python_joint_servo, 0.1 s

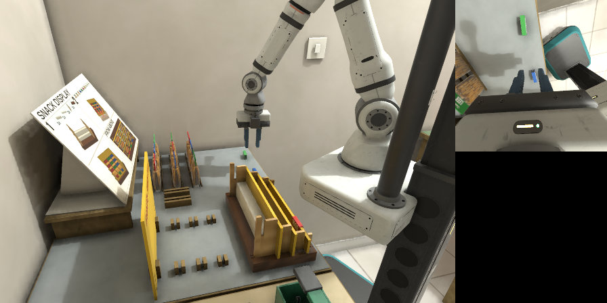R joints -31 19 132 1 29 63, 381 195 103, -1 0 -100, -54 -84 0, 29. Torso joints 495. Base. Camera -288 836 537, 70 -55 -45, -62 -79 0
arm.servo_j([-0.542, 0.327, 2.309, 0.012, 0.511, 1.106])
arm.gripper.move(0.029)
torso.move(0.495)
base.move(0.000, 0.000, 0.000)

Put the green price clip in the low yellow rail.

arm.servo_j([-0.431, 0.406, 2.223, 0.012, 0.516, 1.013])
